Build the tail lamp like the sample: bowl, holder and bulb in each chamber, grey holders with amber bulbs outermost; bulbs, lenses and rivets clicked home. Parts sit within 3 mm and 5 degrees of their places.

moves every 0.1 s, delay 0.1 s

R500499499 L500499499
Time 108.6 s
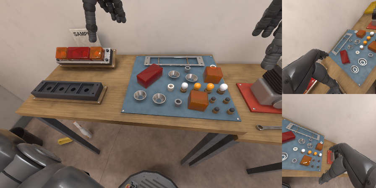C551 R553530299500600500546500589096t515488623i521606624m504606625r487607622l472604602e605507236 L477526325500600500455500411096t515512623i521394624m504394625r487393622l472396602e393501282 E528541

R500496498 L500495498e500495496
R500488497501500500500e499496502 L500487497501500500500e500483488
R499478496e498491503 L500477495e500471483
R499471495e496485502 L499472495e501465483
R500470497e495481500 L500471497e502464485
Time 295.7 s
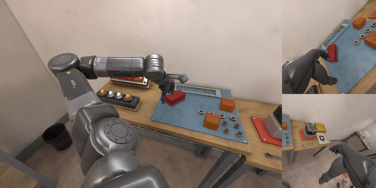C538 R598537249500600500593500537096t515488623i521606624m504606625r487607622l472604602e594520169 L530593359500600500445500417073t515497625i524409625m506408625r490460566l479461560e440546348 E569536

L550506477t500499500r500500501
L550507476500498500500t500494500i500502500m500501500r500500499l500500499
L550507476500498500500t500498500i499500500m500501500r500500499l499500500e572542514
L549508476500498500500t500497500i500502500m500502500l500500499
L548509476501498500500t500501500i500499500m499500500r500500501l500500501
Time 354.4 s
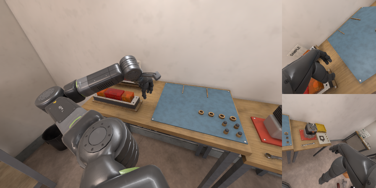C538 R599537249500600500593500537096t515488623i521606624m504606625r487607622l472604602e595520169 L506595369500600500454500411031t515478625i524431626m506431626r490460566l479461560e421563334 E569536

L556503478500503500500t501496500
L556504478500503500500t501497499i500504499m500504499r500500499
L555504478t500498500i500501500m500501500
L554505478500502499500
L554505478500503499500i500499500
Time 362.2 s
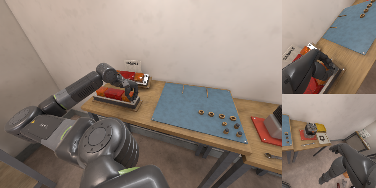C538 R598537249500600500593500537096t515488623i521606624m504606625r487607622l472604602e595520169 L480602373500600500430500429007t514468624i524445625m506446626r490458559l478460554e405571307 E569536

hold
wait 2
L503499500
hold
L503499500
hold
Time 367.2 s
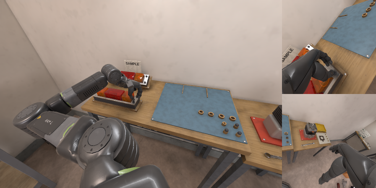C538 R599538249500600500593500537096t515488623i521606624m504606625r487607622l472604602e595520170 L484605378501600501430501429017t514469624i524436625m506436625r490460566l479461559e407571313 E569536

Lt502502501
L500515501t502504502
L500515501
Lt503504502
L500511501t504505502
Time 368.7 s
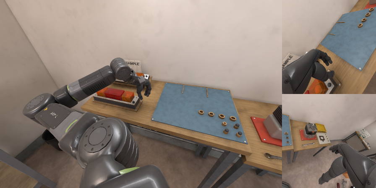C538 R599537249500600500593500537096t515488623i521606624m504606625r487607622l472604602e595520169 L501597368500600500431500428024t515473625i524434625m506433625r490460566l479461559e413566323 E569536

L554500472500497500500e532490541
L555500472e541490544
L554502472500497500500
L554502473
L554503472500497500500
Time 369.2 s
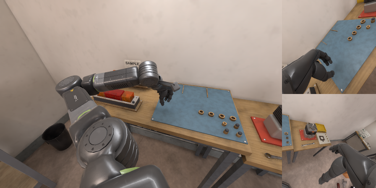C538 R599537249500600500593500537096t515488623i521606624m504606625r487607622l472604602e594520169 L530599354500600500434500425024t515473625i524434625m506433625r490460566l479461559e433560345 E569536

L554503472
L553503473500497500500
L553504473
L553504472500497499500
L553505472
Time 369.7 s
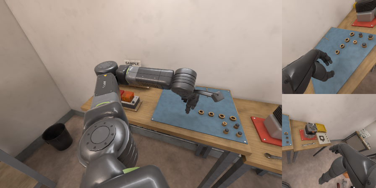C538 R598537249500600500593500537096t515488623i521606624m504606625r487607622l472604602e594520169 L554601342500600500437500422024t515473625i524434625m506433625r490460566l479461559e468555358 E569536

L553505472500497500500e573493502
L553506472e569494497
L552507472500498500500e566497491
L547509474500498499500e557500488
L538510479500498499500
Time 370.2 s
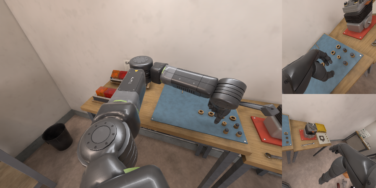C538 R598537249500600500593500537096t515488623i521606624m504606625r487607622l472604602e594520169 L580604329499600500440499420024t515473625i524434625m506433625r490460566l479461559e501553356 E569536

L526510486
L511511493
L502508498
hold
hold
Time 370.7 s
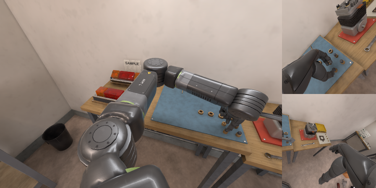C538 R598537249500600500593500537096t515488623i521606624m504606625r487607622l472604602e594520169 L587609326500600500441500419024t515473625i524434625m506433625r490460566l479461559e509555354 E569536

hold
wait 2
L499499498
L498498498
hold
hold
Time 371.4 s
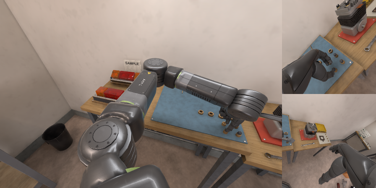C538 R598537249500600500593500537096t515488623i521606624m504606625r487607622l472604602e594520169 L586609326500600500441500419024t515473625i524434625m506433625r490460566l479461559e509555354 E569536

L499499499
hold
L499500499
L499505499
L499511499
L499513499
L499510499
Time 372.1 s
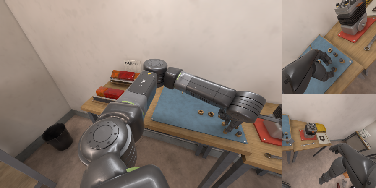C538 R598537249500600500593500537096t515488623i521606624m504606625r487607622l472604602e594520169 L586612326500600500441500419024t515473625i524434625m506433625r490460566l479461559e509556354 E569536

L499505499
L499502499
hold
hold
Lt500495500i500502500m500503500
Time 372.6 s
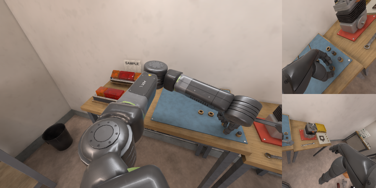C538 R598537249500600500593500537096t515488623i521606624m504606625r487607622l472604602e594520169 L586615326500600500441500419024t515473625i524434625m506433625r490460566l479461559e509557354 E569536

Lt500493500i500504500m500505500
Li500504500m500505500
Lt500494500i500504500m500505500
Lt500499499i500504500m500505500
Li500505500m500505500
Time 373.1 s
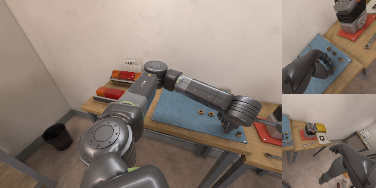C538 R598537249500600500593500537096t515488623i521606624m504606625r487607622l472604602e594520169 L586615326500600500441500419011t515466625i524439625m506440626r490460566l479461559e509557354 E569536

Lt500500499i500505500m500506500
Li500505500m500506500
Li500505500m500503500
Li500505500m500500499
Lt501495499i499501499m500503498
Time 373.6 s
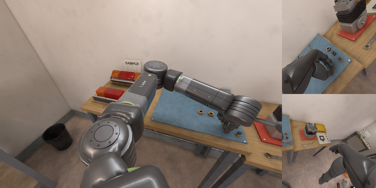C538 R598537249500600500593500537096t515488623i521606624m504606625r487607622l472604602e594520169 L586615326500600500441500419008t515468625i525446626m506445626r490460566l479461559e509557354 E569536

Lt501492498i499501499m500504498r500500498l500499498
L500497499t501493498r500500497l501500497
L500488499
L497477500t500495499i499503499r500500497l500500498
L483473508500499500500l500499498
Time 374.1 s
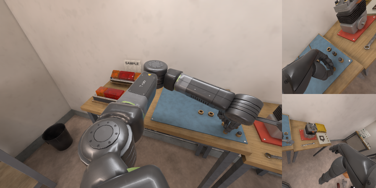C538 R598537249500600500593500537096t515488623i521606624m504606625r487607622l472604602e594520169 L586611326500600500441500419006t515467624i524444626m507446626r490460562l479461556e508556354 E569536

L468475517e464489511
L457481524500498500500r499499498e451493513
L452486527500497500500e444495511
L450491528500497500500
L450491528501497500500t500494498r500499499l500500499
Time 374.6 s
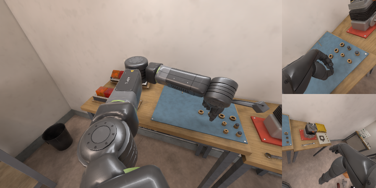C538 R598537249500600500593500537096t515488623i521606624m504606625r487607622l472604602e594520169 L566603338501600500444500417007t515467625i524445626m507446626r490459560l479460555e485553359 E569536

L450493527501497501500
L451493527500497501500
L451493527500497501500
L450494528500497500500
L449494528500496500500
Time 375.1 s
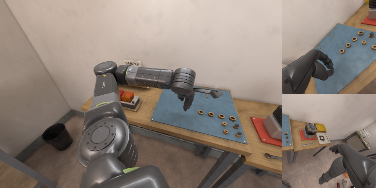C538 R599538249500600500593500537096t515488623i521606624m504606625r487607622l472604602e594520169 L542600352500600500449500414006t515467624i524445626m507446626r490458559l478460554e453556355 E569536

L449495528500496500500m499503499e441513474
L451495527500497501500
L451496528500497500500
L451496528500497500500
L451496528501497500500e459511464
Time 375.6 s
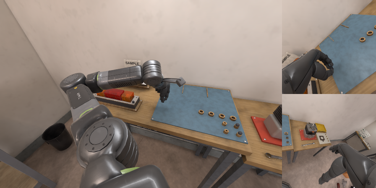C538 R598537249500600500593500537096t515488623i521606624m504606625r487607622l472604602e594520169 L514598367500600500454500411006t515467624i524445626m506446626r490458559l478460554e426561339 E569536

L451497528501497501500e467511466
L452498528500496501500e471509468
L451500528500496500500e475507468
L453501527500497500500e479506471
L460505522t500493499e484506476
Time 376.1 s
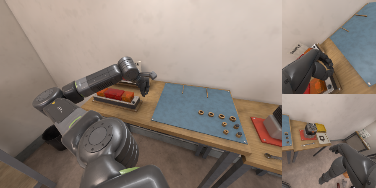C538 R599538249500600500593500537096t515488623i521606624m504606625r487607622l472604602e595520169 L492598380500600500459500409006t515467624i524445626m506446626r490458559l478460554e413566323 E569536

L472508516501499500500t500493498m500504498r500500499l500499499e491504484
L486511509e496505491
L495510503t500495499m500503499
L501506500
Lr500500501l501500501
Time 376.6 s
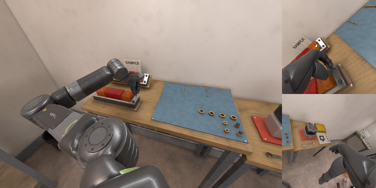C538 R598536249500600500593500537096t515488623i521606624m504606625r487607622l472604602e594520169 L483601384500600500459501409006t514467625i524445626m506446626r490458558l478459553e409567318 E569536

hold
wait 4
L502499500
hold
hold
L501499499
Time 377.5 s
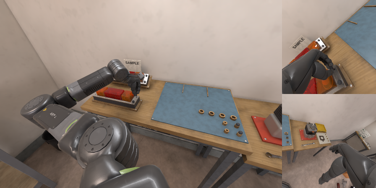C538 R598536249500600500593500537096t515488623i521606624m504606625r487607622l472604602e594520169 L484602385500600500460501409006t514467625i524445626m506446626r490458560l479459554e410567318 E569536

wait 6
L501502498503500501500
L501504497505500502500
L501505498
L501504499502500501500
L502505499501500500500
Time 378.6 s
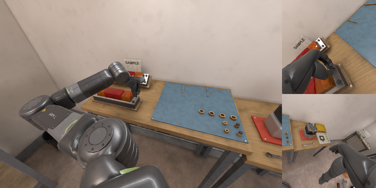C538 R598536249500600500593500537096t515488623i521606624m504606625r487607622l472604602e594520169 L484603384499600505460504409006t514467625i524445626m506446626r490458560l479459554e409567317 E569536

L502505499
L501503499
hold
hold
hold
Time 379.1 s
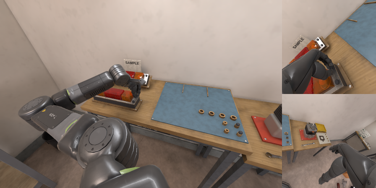C538 R598536249500600500593500537096t515488623i521606624m504606625r487607622l472604602e594520169 L484605384499600506460505409006t514467625i524445626m506446626r490458560l479459554e409567317 E569536

L501493500
L501487499
L501485499
L501486499
L501491500
